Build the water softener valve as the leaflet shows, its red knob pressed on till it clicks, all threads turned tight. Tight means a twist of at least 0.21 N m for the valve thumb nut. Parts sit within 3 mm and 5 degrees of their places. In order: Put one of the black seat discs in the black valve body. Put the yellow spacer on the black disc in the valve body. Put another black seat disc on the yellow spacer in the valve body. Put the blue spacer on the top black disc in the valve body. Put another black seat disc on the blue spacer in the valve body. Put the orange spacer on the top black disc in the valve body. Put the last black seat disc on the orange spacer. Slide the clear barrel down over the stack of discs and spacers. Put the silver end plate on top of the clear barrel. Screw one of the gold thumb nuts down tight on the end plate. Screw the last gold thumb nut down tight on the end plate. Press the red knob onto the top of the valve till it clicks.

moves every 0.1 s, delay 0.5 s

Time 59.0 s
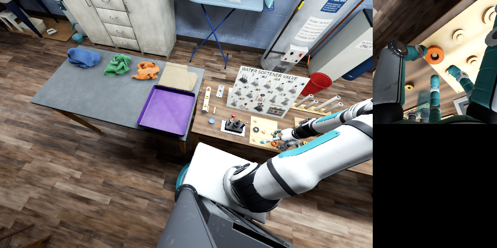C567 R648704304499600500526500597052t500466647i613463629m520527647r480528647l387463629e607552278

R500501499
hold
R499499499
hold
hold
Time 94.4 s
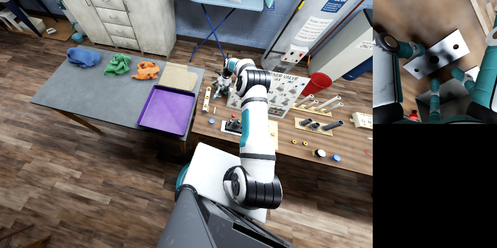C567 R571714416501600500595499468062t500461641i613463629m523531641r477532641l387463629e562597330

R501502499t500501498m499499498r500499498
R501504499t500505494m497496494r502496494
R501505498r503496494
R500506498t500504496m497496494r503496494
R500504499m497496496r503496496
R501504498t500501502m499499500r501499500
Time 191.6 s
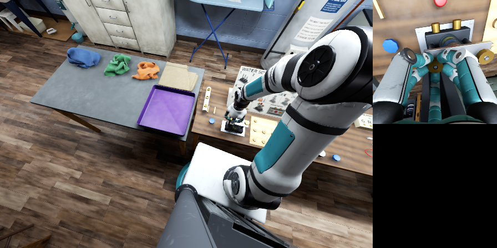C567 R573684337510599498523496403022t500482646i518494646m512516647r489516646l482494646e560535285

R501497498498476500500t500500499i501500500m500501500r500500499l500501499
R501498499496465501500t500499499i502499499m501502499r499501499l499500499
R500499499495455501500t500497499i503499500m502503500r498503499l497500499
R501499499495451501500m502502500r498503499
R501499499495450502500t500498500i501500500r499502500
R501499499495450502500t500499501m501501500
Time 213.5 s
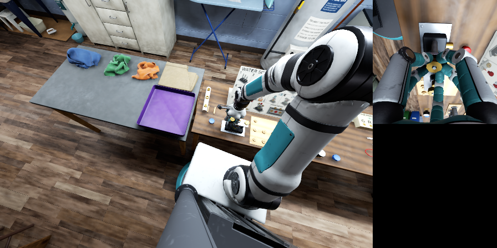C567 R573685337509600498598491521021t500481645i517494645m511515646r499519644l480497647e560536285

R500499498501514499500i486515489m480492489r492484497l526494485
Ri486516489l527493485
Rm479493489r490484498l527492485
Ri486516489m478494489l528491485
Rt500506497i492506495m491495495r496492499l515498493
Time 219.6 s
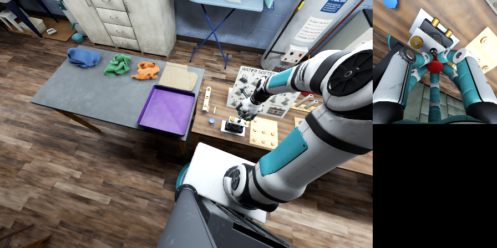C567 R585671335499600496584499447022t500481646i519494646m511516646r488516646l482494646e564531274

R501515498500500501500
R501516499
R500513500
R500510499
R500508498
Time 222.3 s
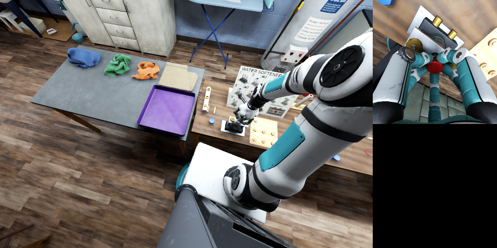C567 R585680335498600496585500447022t500481645i518494645m511516645r488515645l482494646e567535282

Rt500515492i479507487m487481486r513483487l521507486
Rt500517491i476508485m485479484r515481485l524508484
Rt500519489i474509482m484477482r517478483l527509482
R500499498
hold
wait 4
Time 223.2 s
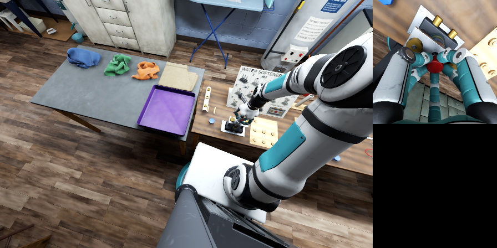C567 R585680334498600496585500447022t500481646i518494646m511516646r488515645l482494646e566534281

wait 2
Rt500518489i475508483m484478483r516479483l525509483
Rt500509495i487504493m492489493r508489493l513504493
R501498499t500499500i499500500m500499500r500499500l501500500
Ri501500500m500501500r500501500l499500500
Rm500501500r500501500
R500499499t500500499i500500499m500500499r500501499l500500499
Rt500499499i501500499m501501499r499501499l499500499
R501498499t500495499i505499499m503504499r497504499l495498499
R501496499t500490501i510497500m506508500r495508500l490497500
R500488498t500488501i512496501m508510501r493510501l488496501
R500479498502500499500t500487501i512496501m508510501r493511501l487496501
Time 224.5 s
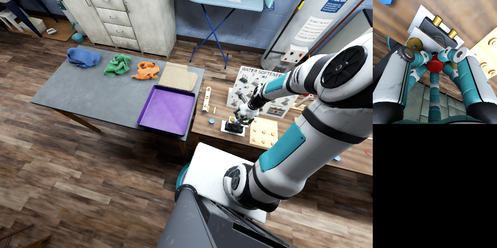C567 R585680334498600496585500447027t500479646i521493646m512518646r487517646l480493646e566534280

R500466498506500498500t500488501i511496501m507510501r493510501l488497501
R500456498511500496500t500488500i511496500m507510500r493510500l488497500
R500452497515500495500t500488500i512496500m507510500r493510500l488496500
R500455497516500495500t500488500i512496500m507510500r492510500l488496500
R500466498512500496500t500488500i512496500m507510500r492510500l488496500
R501478498508500497500t500489500i512496500m507510500r492510500l488496500
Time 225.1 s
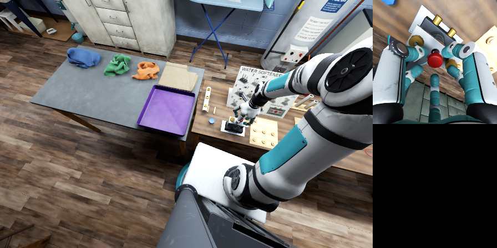C567 R584673334499600498585500447054t500464646i533489646m521528647r480528646l467489647e563530271

R501490500t500489500i512496500m508510500r493510500l488496500
R501497500t500489500i512496500m508510500r493510500l488496500
Rt500488500i512496500m508510500r493510500l489496500
Rt500488500i511496500m507510500r493510500l489496500
Rt500488500i511496500m507510500r493510500l489496500
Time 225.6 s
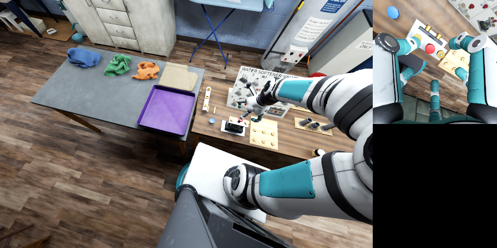C567 R585651334507597522585506447089t500446647i550484647m530542647r469542646l450484647e554525245

Rt500489500i511496500m507509500r493510500l488497500
Rt500489500i511496500m507509500r493510500l488497500
Rt500489500i511497500m507509500r493510500l489497500
Rt500490500i510497500m506509500r494509500l490497500
hold
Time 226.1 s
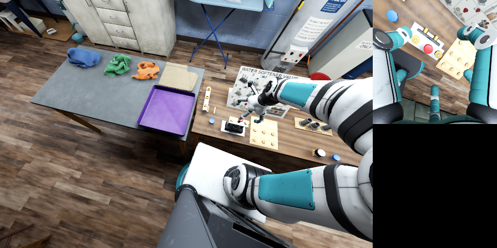C567 R585649334508597524585506447125t500429647i567478647m541557647r459556647l433478647e553525244

Rm502503500l497499500
Ri501500500
hold
hold
hold
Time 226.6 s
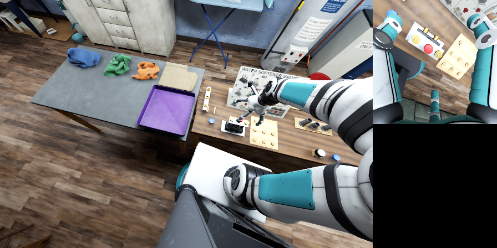C567 R585650334508597524585506447158t500411647i584473647m552572647r448572647l416473647e554525244

hold
hold
hold
hold
hold
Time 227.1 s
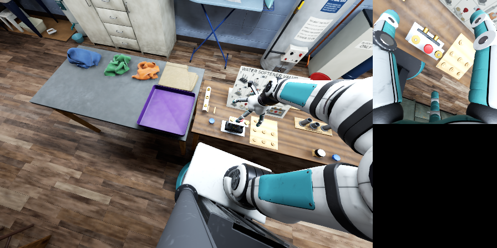C567 R585650334508597524585506447158t500410647i586472647m553573647r447573647l414472647e554525244

hold
hold
hold
hold
hold
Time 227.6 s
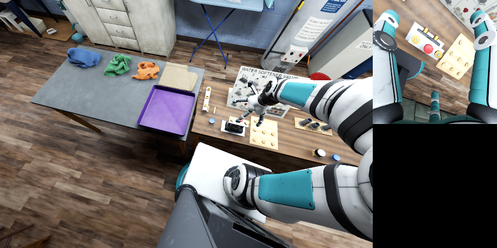C567 R585650334508597524585506447158t500410647i586472647m553573647r447573647l414472647e554525244

done
